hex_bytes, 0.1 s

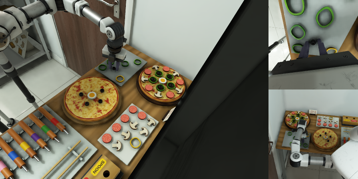R -40 649 647, -1 100 0, 96 1 -28, 30. Base. Camera 674, 9 79 61, 99 -11 0

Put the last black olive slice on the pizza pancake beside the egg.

8007FD80B800800800DBA800800800
